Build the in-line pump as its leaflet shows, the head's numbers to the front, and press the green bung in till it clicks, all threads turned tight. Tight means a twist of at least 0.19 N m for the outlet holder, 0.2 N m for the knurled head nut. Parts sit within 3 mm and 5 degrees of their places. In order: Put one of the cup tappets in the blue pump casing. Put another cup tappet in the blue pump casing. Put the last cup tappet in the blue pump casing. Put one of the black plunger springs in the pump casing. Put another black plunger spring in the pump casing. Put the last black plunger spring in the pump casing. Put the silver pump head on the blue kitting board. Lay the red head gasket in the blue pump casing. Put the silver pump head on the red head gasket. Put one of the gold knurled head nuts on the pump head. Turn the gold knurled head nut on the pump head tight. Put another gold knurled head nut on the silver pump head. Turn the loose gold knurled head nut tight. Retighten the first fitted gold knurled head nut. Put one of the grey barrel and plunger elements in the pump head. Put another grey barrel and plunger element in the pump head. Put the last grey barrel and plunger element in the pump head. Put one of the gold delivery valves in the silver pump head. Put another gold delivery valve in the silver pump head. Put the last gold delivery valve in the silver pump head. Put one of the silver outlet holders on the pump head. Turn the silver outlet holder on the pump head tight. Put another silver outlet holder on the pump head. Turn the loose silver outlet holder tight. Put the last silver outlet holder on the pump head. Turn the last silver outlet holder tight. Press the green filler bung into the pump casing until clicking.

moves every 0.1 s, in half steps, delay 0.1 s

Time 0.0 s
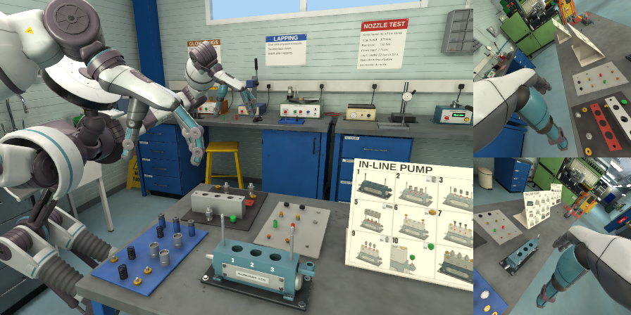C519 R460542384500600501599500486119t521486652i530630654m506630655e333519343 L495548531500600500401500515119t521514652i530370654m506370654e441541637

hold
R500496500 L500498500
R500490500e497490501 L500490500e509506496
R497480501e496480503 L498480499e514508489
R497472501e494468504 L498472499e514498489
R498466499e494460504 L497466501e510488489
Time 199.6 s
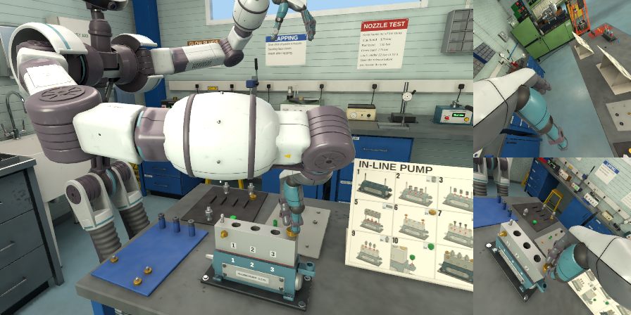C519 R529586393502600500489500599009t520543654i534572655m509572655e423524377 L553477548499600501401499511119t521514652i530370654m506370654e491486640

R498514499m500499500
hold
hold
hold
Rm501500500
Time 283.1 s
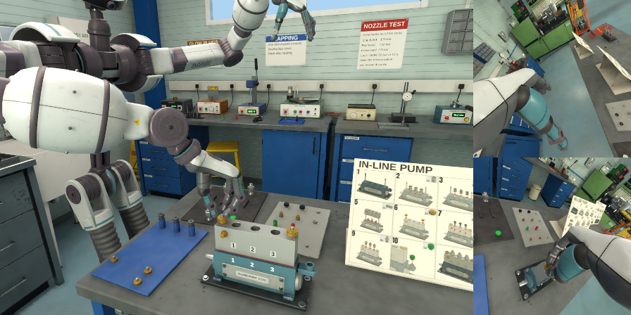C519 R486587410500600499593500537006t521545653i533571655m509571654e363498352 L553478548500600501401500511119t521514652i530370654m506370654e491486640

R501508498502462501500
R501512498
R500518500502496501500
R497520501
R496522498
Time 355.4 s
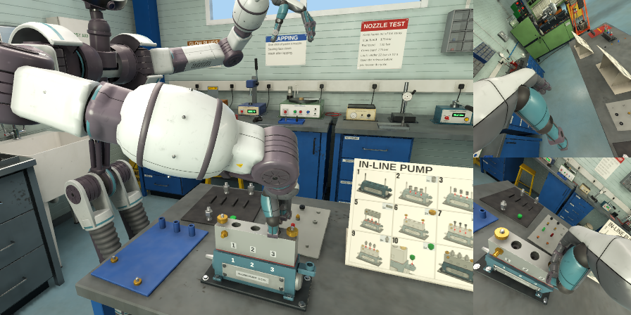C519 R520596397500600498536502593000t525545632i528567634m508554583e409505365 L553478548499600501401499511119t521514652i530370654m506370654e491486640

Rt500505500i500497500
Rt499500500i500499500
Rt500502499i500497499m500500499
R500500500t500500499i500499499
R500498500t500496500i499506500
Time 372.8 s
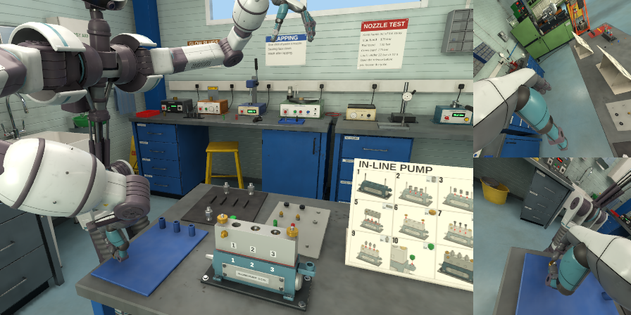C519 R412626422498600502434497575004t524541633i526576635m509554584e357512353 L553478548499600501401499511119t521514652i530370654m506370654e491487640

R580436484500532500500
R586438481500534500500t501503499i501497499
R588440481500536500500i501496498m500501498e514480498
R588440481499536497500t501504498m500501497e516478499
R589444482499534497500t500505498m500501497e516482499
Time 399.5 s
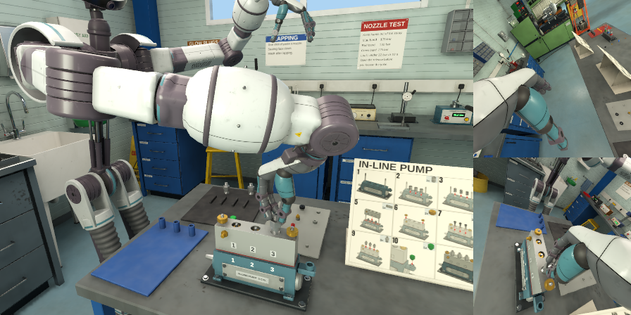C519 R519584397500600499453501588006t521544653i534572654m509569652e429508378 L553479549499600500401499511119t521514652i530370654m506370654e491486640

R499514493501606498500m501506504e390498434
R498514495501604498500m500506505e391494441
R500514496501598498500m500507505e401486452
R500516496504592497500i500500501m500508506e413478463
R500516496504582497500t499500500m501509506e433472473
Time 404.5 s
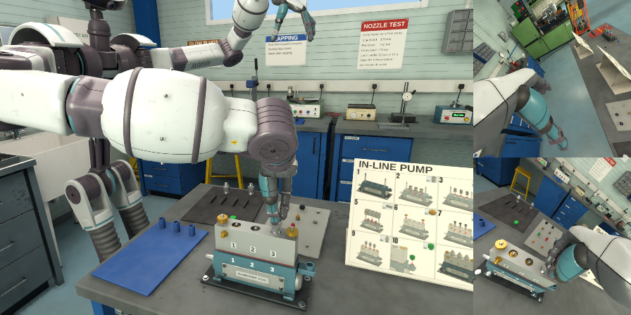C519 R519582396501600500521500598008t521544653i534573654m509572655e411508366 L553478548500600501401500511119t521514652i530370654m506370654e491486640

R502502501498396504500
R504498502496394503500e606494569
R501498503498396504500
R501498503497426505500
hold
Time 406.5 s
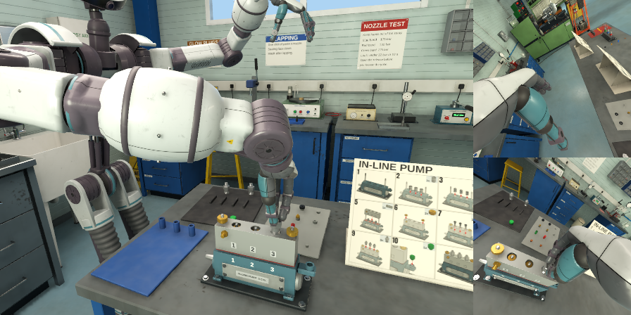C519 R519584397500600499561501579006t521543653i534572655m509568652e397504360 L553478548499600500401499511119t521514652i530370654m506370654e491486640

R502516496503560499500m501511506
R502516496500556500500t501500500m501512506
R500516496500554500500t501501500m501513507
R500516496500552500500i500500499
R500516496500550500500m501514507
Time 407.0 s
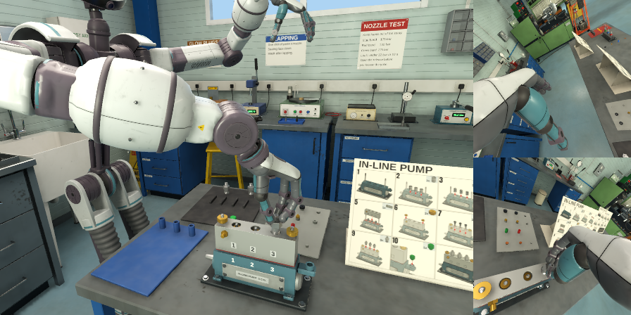C519 R519584397500600500593500536007t521543653i534572655m509569653e391495358 L553478548499600500401499511119t521514652i530370654m506370654e491486640

R502518496500550500500m500515507
R502518496502552501500m500515507
R500518496502556501500t501502500
R500518496500560500500m501516508
R502520496500564500500
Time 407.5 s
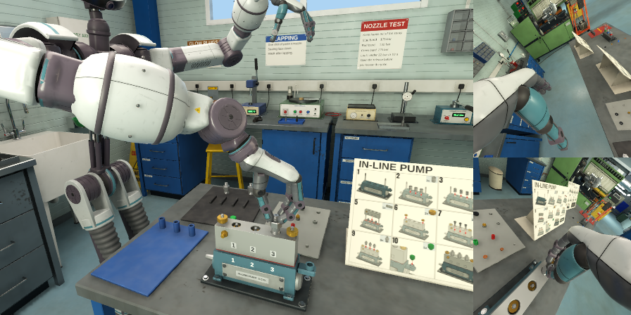C519 R519584397500600500600500494008t521543654i534572654m509570653e391493358 L553478548499600501401499511119t521514652i530370654m506370654e491486640

R502520496499576502500m501516507e541516512
R502520496499588502500t501503499e560512519
R502522496501598503500m501516506e575514529
R502522496501602503500e588518538
R500522496501604503500m501516506e594520545
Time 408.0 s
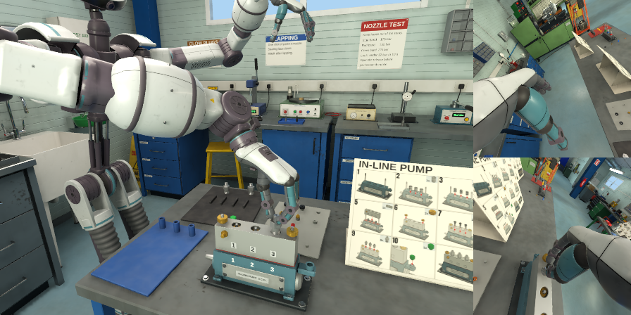C519 R519583397501600501563500422009t522543653i534572654m509572655e406497364 L553478548500600500401500511119t521514652i530370654m506370654e491486640

R500522496498606504500e596526550
R500520496498606504500e592532553
R500520496500604504500e581536552
R497512496501574503500m500514506e553526538
R497502496
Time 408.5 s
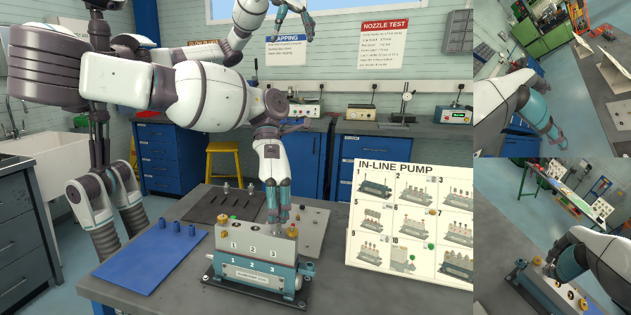C519 R520583397501600500474500404009t522544653i534572654m509574655e426503376 L553479548499600501401499511119t521514652i530370654m506370654e491486640

R496500496499478502500t499502500m500512505
R496500496499430502500t499500500m500498499e452478467
R496498498500402500500m500488495
R494500499500396500500m500488495
R495502497501396498500
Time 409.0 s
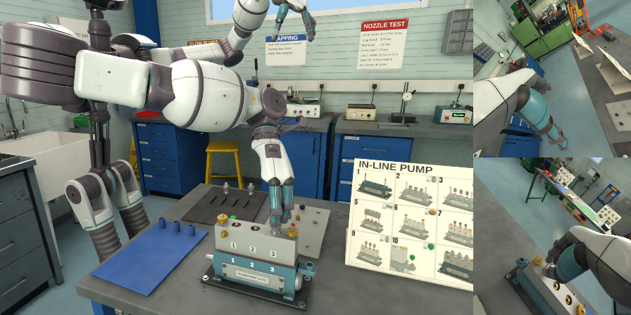C519 R520583397499600499520500402012t522542654i534572654m509577657e414499368 L553478548500600500401500511119t521514652i530370654m506370654e491486640

R499502497503394499500
R499504497503398499500t499503499e404494459
R497504496504402497500
R498502495504410497500t498504499e431492477
R500500496504424497500
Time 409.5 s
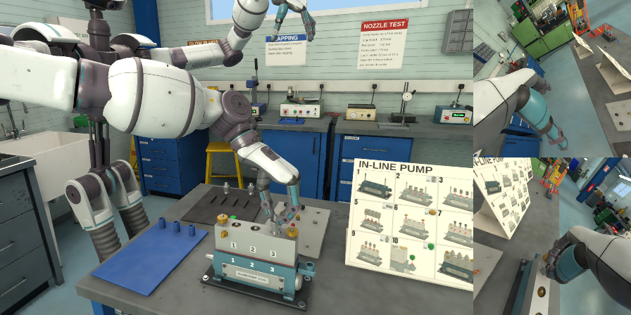C519 R519583397498600499587501450009t522543653i534572654m509573655e396498359 L553478548499600500401499511119t521514652i530370654m506370654e491486640

R501498498504434497500
R501504498503438499500t500503499
R502502496503442499500e493492496
R504500497503446499500
R503500499503448499500
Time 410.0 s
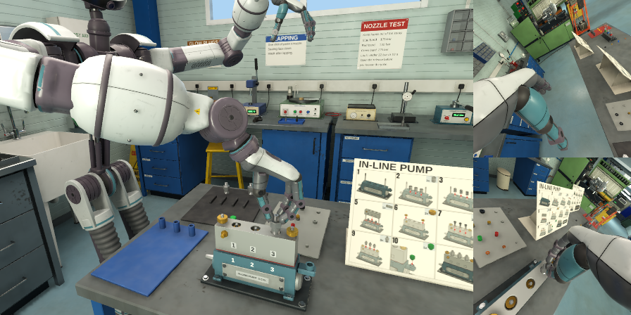C519 R519583396500600499599501516007t520544653i534572654m509572655e389495357 L553478548499600501401499511119t521514652i530370654m506370654e491487640

R503498499503448499500t501502500e510512503
R501500498502444501500
R503498499502442501500t501501500
R502502501502442501500e529536510
R503502499502434501500
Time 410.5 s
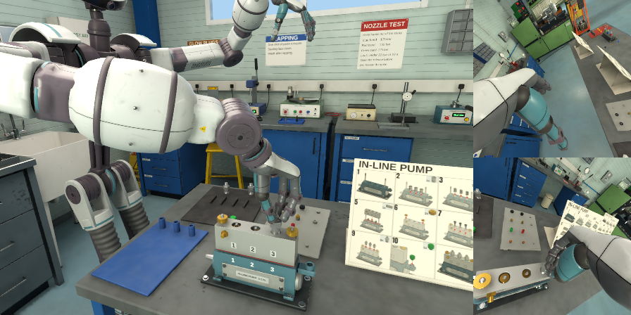C519 R519583396500600499578500562007t521545653i534573654m509573655e394501358 L553478548500600501401499511119t521514652i530370654m506370654e491486640

R501500498502422501500i500499501e560532523
R500502500501414503500t500499500
R502500501501406503500e595520543
R504500502501398503500i499498499
R504498502501396503500e613506564
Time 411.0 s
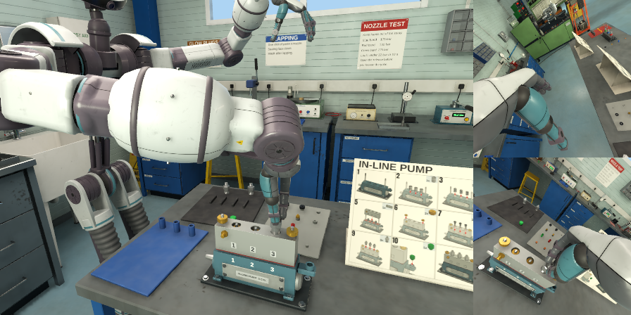C519 R519583396501600500512500599008t521544653i534573655m509573655e413508368 L553478548500600501401499511119t521514652i530370654m506370654e491486640

R502500501498396504500
R502498501496394503500e601492571
R501500503498408504500
R501496503497446505500m500499499
hold
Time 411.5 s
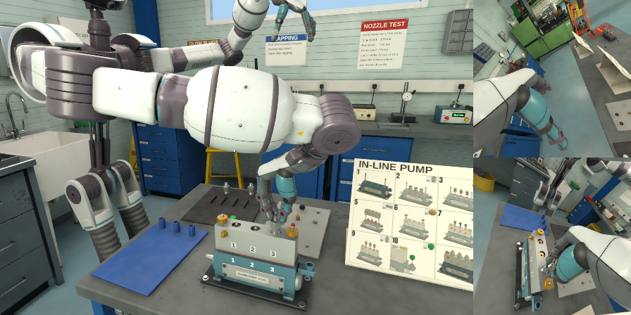C519 R520583396502600501434500575008t521544653i533572655m509573655e432508381 L554478548499600501401499511119t521514652i530370654m506370654e491486640

Ri500501500
hold
hold
R500512500
R500522500500506500500
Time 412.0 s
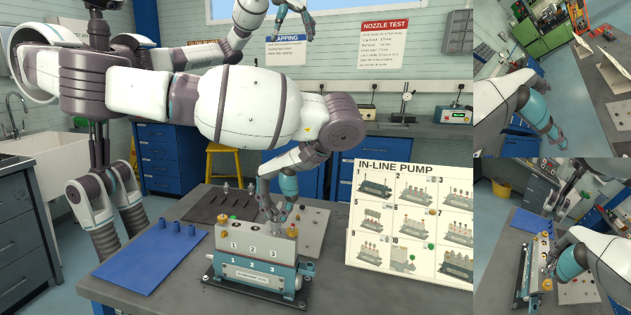C519 R520582396500600500429500570008t521544653i533573655m509572654e435508383 L553478548499600501401499511119t521514652i530370654m506370654e491486640

R499520497500542500500m500500501e471510477
R500514496498582499500e438508451
R500514496500602500500i500499500m500504503e412508435
R501514494501606498500m500505504e398506431
R501516494501606498500m500506504e390502434
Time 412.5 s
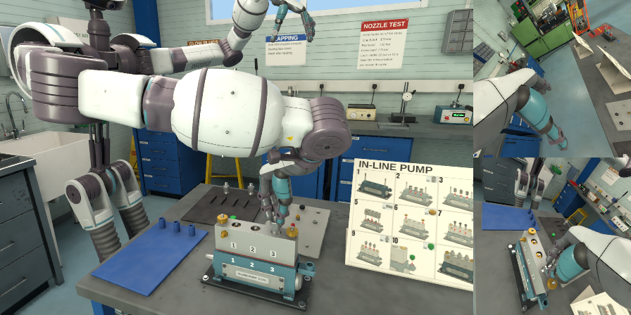C519 R519584397499600499480501598007t521544653i533573655m509569652e419509371 L553478548499600500401499511119t521514652i530370654m506370654e491487640

R500516496501604498500m500506505e390494442
R500516496501598498500m500507505e399486451
R503516495502592496500m500508505e413480463
R502516496504582497500m500509505e433476473
R503516495502568496500m500511506e451470482
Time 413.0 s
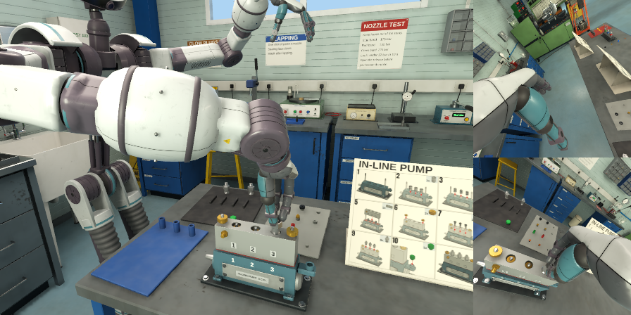C519 R519584397499600499558501581006t521544653i533572655m509568652e399505361 L553479548499600500401499511119t521514652i530370654m506370654e491487640

R503516495501560498500i501500500m501511506
R502516496500558500500m501513507
R502516496500556500500m501513507
R502518496500552500500m501514507
R500518496502550501500i499500500m501515507
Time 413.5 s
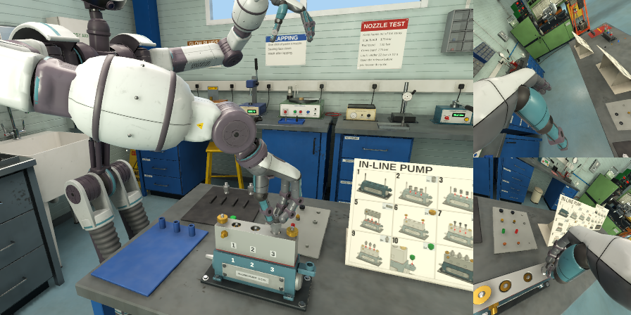C519 R519584397500600499593500536007t521543653i534572655m509568653e391495358 L553478548499600500401499511119t521514652i530370654m506370654e491486640

R500518496502550501500m501516507
R501520498500554500500t501502500
R501520498500558500500m500516507
R502520496502562501500
R502520496502568501500m501516507
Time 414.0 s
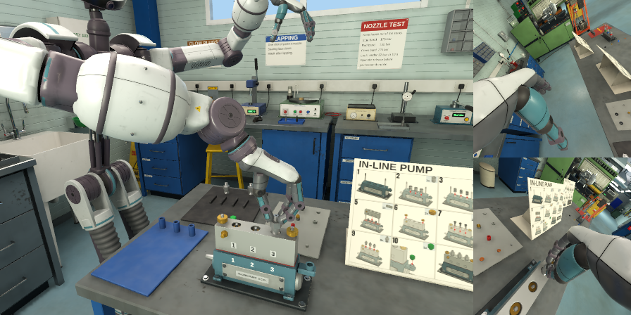C519 R519584397501600500598499482008t521543654i533572655m509571654e392494358 L553478548499600501401499511119t521514652i530370654m506370654e491486640

R502520496499582502500t501503499m501516507e548516515
R502520496499592502500m501516507e569512523
R502520496501600503500m501516507e584514533
R502520496501604503500m501516507e593518542
R502520496501606503500e596522549
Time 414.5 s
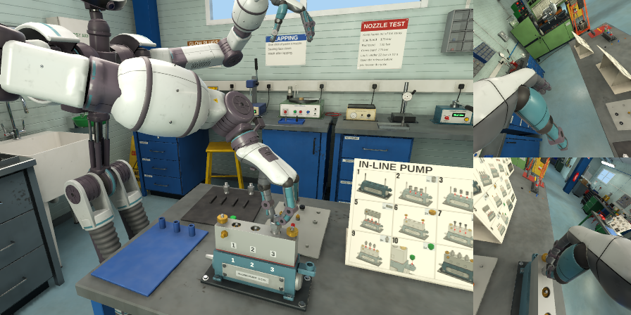C519 R519584397501600501555500416009t521543653i533572655m509572655e409497365 L553478548499600501401499511119t521514652i530370654m506370654e491486640

R500522496501606503500t501504499e593528551
R499522497500604504500e587534555
R499518497500592504500e570534548
R499508497500554504500
R497500496499504502500m500504501
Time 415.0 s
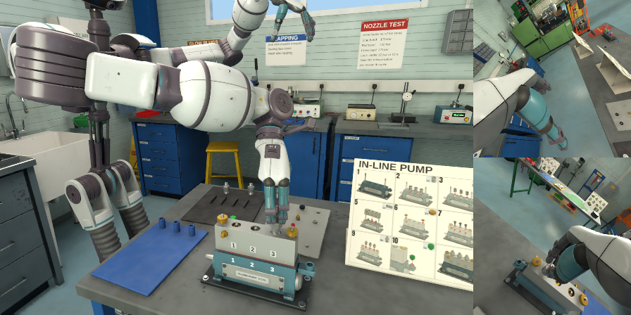C519 R520584397501600500469500405013t522544653i533572655m510584660e427503376 L553479548499600501401499511119t521514652i530370654m506370654e491487640

R498488495500452500500m499489495
R495494497500414500500m499487495e438470460
R494500499500398500500m500491496
R496502500500394500500m500496498
R496506498501394498500
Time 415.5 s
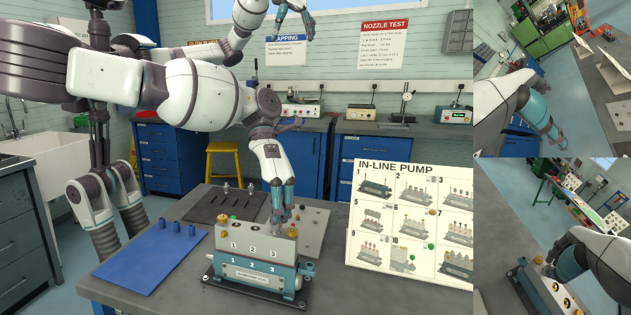C519 R519583397499600500529500404009t523543653i533572655m509573655e412498367 L553478548500600500401500511119t521514652i530370654m506370654e491486640

R497506496503396499500t498503499
R496504494503400499500t497503499e409496463
R498502495504406497500
R498500495504418497500t497504499e443492480
R500502496504428497500
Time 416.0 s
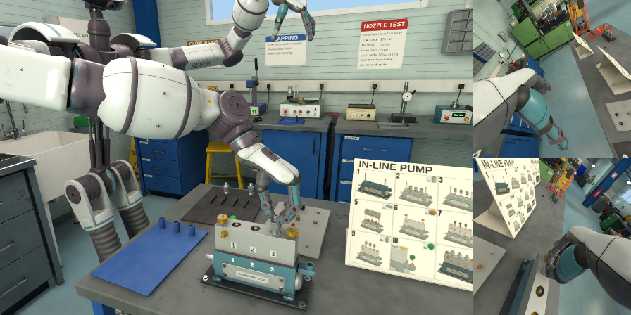C519 R519583397499600499591501458009t522543653i533572655m509572654e395497359 L553478548500600500401499511119t521514652i530370654m506370654e491486640

R502502496503434499500
R504502497503440499500e488490496
R504500497503444499500
R503500499503448499500e504494502
R503500499503448499500
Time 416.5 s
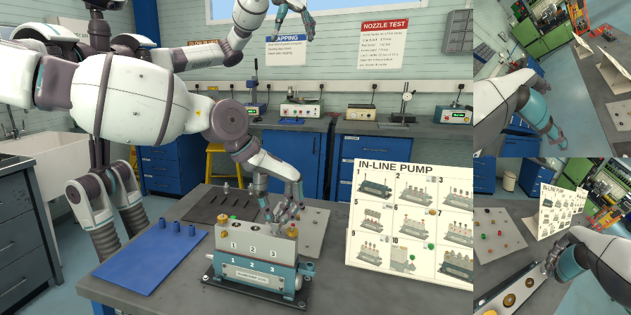C519 R519583396499600499598501521007t520544653i533572655m509572654e390494357 L553478548499600501401499511119t521514652i530370654m506370654e491486640

R503498499503446499500t501502500
R500502500503444499500
R501502498502442501500t501501500e523536507
R503502499502438501500
R503500499502428501500t501499500
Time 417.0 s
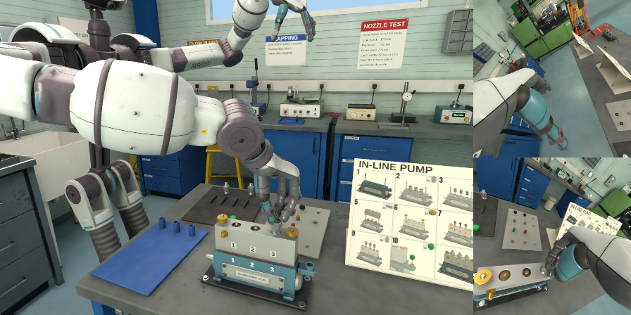C519 R519583396500600499579500562007t521545653i534573655m509572654e393500358 L553478548499600501401499511119t521514652i530370654m506370654e491486640

R500500500501418503500e567530527
R502500501501408503500t500499500
R504500500501400503500t500499500e602516551
R504500500501396503500i500498499
R504498502499396502500e610500566
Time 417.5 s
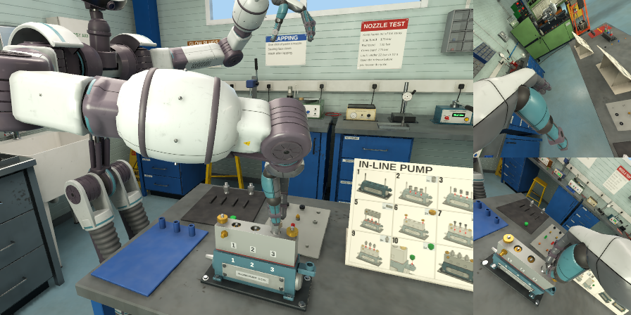C519 R519583396501600500512500599008t521544653i534573655m509572654e411508366 L553478548500600501401499511119t521514652i530370654m506370654e491486640

R501500503498396504500
R501498503498396504500e595490570
R501500503498426504500
R502498501496468503500
Ri500501500
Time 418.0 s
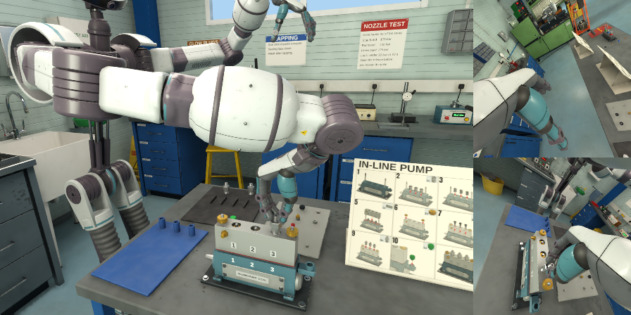C519 R520583396501600502431500572008t521544653i534572654m509572655e433508382 L554478548499600501401499511119t521514652i530370654m506370654e491486640

hold
R498500499499500502500
hold
R502504501
R500514500
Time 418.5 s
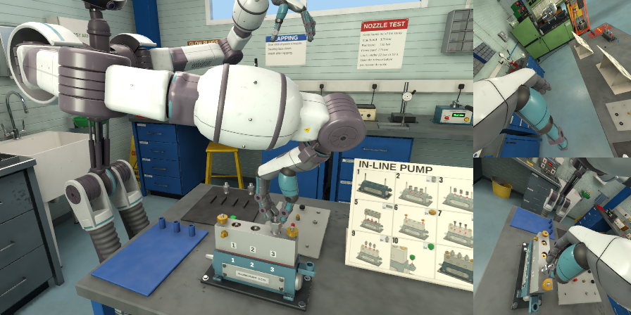C519 R520583396500600500429500570008t521544653i534572654m509573655e435507383 L553478548499600501401499511119t521514652i530370654m506370654e491486640

R498522499500512500500
R499518497500552500500
R500516496500588500500e432510448
R499514493500602500500m500503503e410504434
R499514493501604498500m500504504e397502433
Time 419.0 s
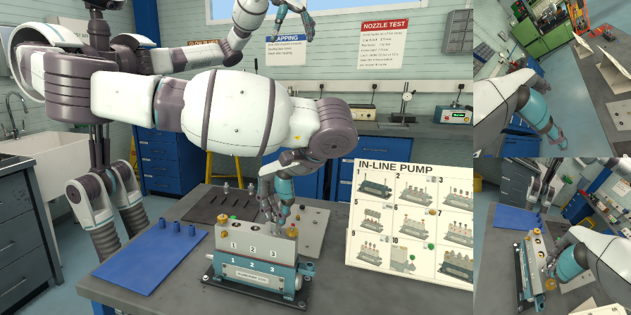C519 R520584397500600500457500590007t522544653i534572654m509569652e428509378 L553478548499600500401499511119t521514652i530370654m506370654e491486640

R500514496501606498500m500505504e389500435
R500514496501604498500m501506505e393492442
R500516496501598498500m501507505e403486453
R502516496501590498500i500499501m501508506e418478463
R500516496501578498500m500510506e437472475
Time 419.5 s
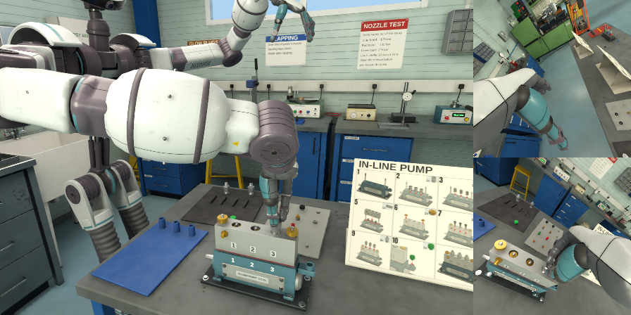C519 R519584397499600499555501584007t522543653i534573654m509568652e399504361 L553478548499600500401499511119t521514652i530370654m506370654e491486640

R500516496504566497500m500510506e454472484
R500516496503560499500t499501500i500500499m500512506
R502518496500558500500m501513506
R502518496500554500500
R499518497500550500500m501514507e491484496
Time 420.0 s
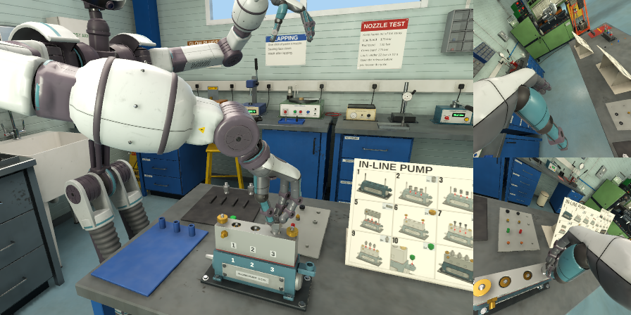C519 R519584397500600500590500543007t521543654i534572654m509568653e392496358 L553478548499600500401499511119t521514652i530370654m506370654e491486640

R499518497500550500500m501514507e489512495
R499520497500552500500t501502500m500515507e488540496
R500520496502558501500t502502499e494546499
R500520496502566501500t502503499m501516507
R502520496499572502500m501516507
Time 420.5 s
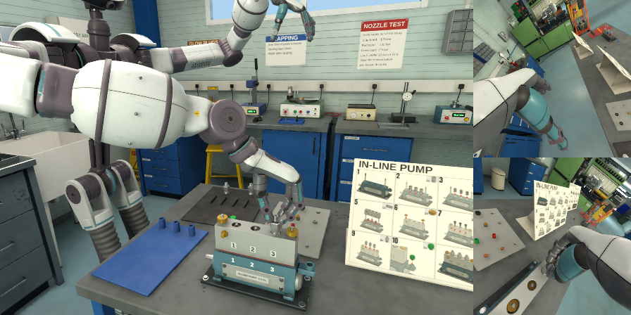C519 R519584397501600501599499490008t520543653i534572654m509570653e389500357 L553478548500600500401499511119t521514652i530370654m506370654e491486640

R502520496499580502500t502503499
R502520496499590502500m501516506e559516521
R502520496499598502500e580514529
R502520496499602502500e590518539
R502520496501606503500m500515506e596524546
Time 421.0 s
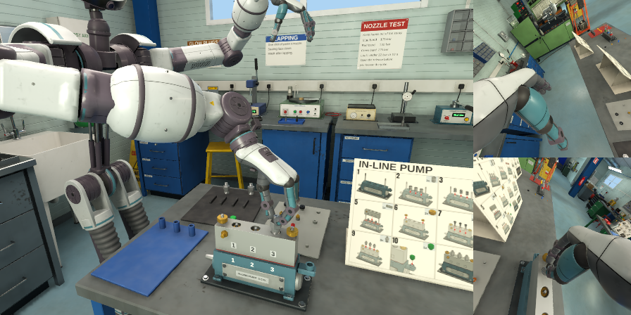C519 R519584397501600500561500421009t522543653i534572654m509572654e405504363 L553478548499600501401499511119t521514652i530370654m506370654e491486640

R503520495501606503500t501503500e596526550
R500520496500606504500e591534555
R498520495500602504500e584526556
R497512496500570504500e556510540
R497502496498526504500t500502499m501513506e523498516
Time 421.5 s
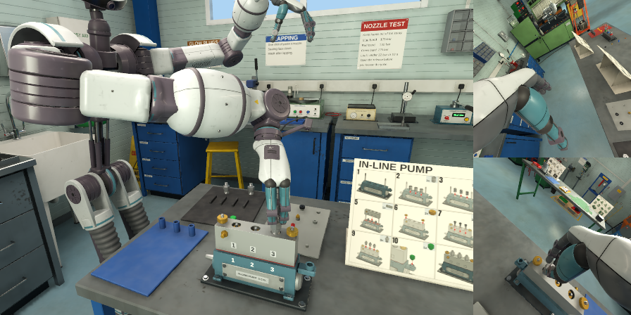C519 R520584397502600501479501402009t522544653i534572654m509574655e423508374 L553478548500600501401499511119t521514652i530370654m506370654e491486640

R496500496499472502500
R496500496500424500500m501500500
R495496497500402500500t499501500m500489496e424468451
R494500499500396500500m499488495
R496502498500394500500t497503499e406480451
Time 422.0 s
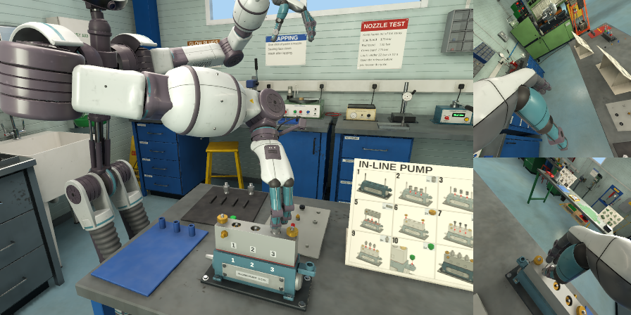C519 R520583397500600500521500402012t523542654i534572654m510577657e413503367 L553478548500600500401500511119t521514652i530370654m506370654e491486640

R497504496503394499500t497504499
R500502496503398499500t498504499m500499499e407488462
R498504495503402499500
R500500496504412497500e435490478
R498504495504424497500t499505498
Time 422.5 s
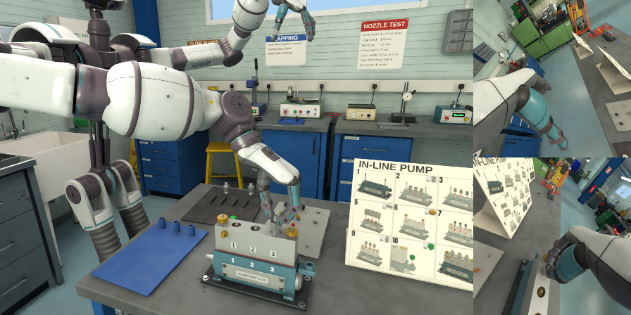C519 R519583397498600499588501452010t521542654i534572654m509573654e395500359 L553478548500600500401500511119t521514652i530370654m506370654e491486640

R500502496504432497500
R503502499503436499500e483490494
R504500497503442499500
R503500499503446499500
R503498499503446499500t501502500
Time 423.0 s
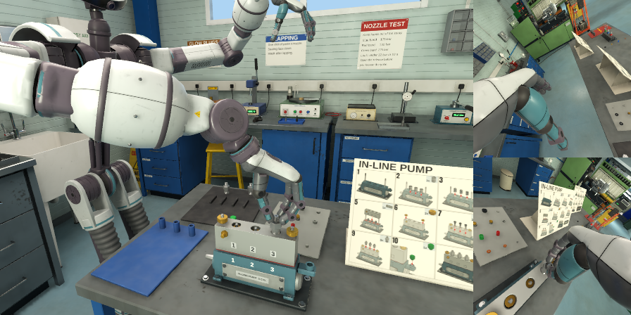C519 R519584396499600499599501513007t520545652i534572654m509573654e389498357 L553478548499600501401499511119t521514652i530370654m506370654e491487640

R503500499503446499500e513510505
R503500499503444499500
R503500499502442501500
R500502500502440501500e534530513
R502502501502430501500t501501500i500499500
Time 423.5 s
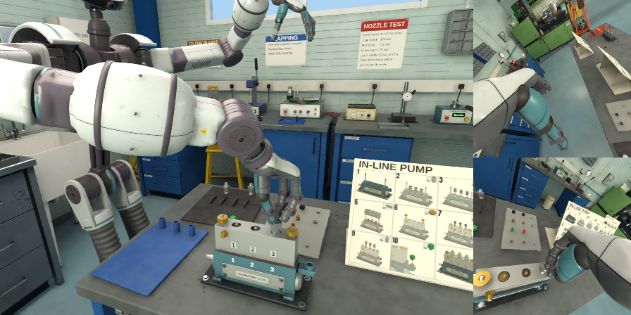C519 R519583396500600499576500565007t521545653i534573654m509573654e394504359 L553478548499600501401499511119t521514652i530370654m506370654e491486640

R503498499501420503500t501500500
R500504500501410503500t500499500e585526536
R502502501501402503500t500498500i499498500
R504498502501398503500e610510558
R504500502498396504500
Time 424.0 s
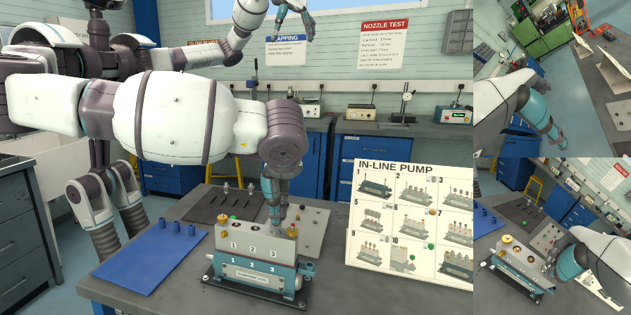C519 R519583396501600500516500599008t521545653i534573655m509573654e409509366 L553478548499600501401499511119t521514652i530370654m506370654e491486640

R502498501498394504500e608496570
R501498503498394504500
R502498501498418504500
R502498501498460504500e537490530
hold
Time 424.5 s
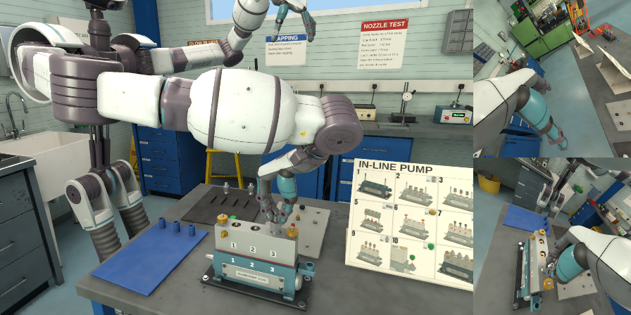C519 R520583396501600501430500571008t521544653i533572655m509573654e434509383 L554478548499600501401499511119t521514652i530370654m506370654e491486640

R498500499
Ri501500499
Ri500501500
R500502500i500501500m500499500
R500512500
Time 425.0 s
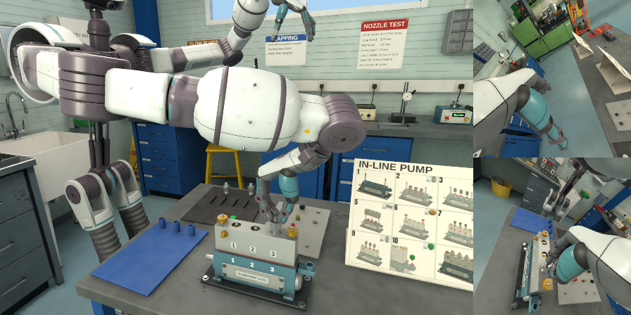C519 R520583396500600501429500570008t521544653i534572654m509573654e435509383 L553478548499600501401499511119t521514652i530370654m506370654e491486640

R500520500498506499500
R498518499498542499500
R499516497500582500500m500501502e440514454
R501516494500602500500m500503503e417510438
R501514494500606500500m500505504e400506432
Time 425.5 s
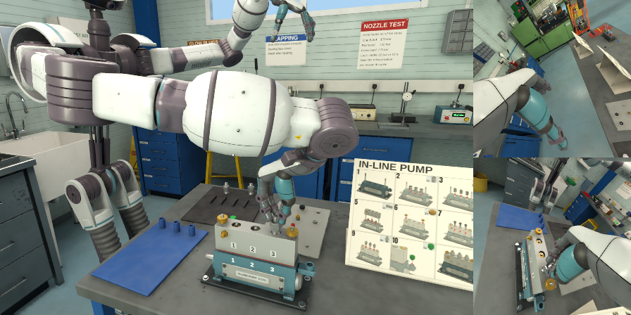C519 R520584397500600499462501592006t521544653i533572654m509569652e424510375 L553478548499600500401499511119t521514652i530370654m506370654e491486640

R500516496501606498500m500505504e392502434
R501516494501604498500m501507504e391494441
R501516494501598498500m501508505e399488451
R502516496502592496500m501509505e414482461
R502516496502580496500m500510506e431476472
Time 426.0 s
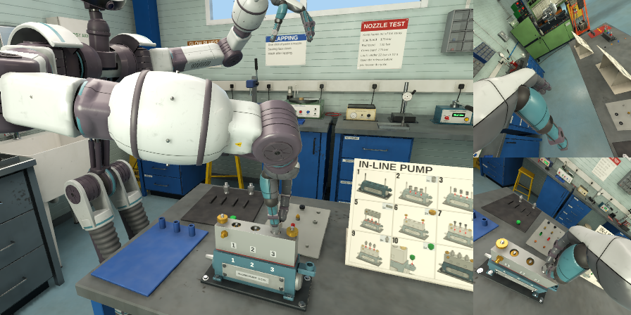C519 R519584397499600499552502585006t521544653i534572654m509568652e399506361 L553479548499600500401499511119t521514652i530370654m506370654e491487640

R502516496504566497500i500500501m500511506e453474483
R502516496503558499500m500512506
R503516495500556500500i501500501m501513507
R502518496500554500500m501513507
R500518496500552500500t500501501m501514507
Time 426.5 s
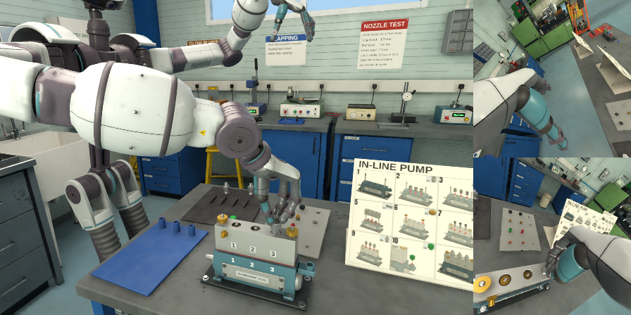C519 R519584397500600500589500546007t521543653i534572655m509568652e391499358 L553478548499600500401499511119t521514652i530370654m506370654e491486640

R500518496500550500500i500500499m501515507
R500520496500552500500t501502500i499500499m501515507
R500520496502556501500m501516507
R500520496501548503500t501503499
R502520496499526502500m500516507
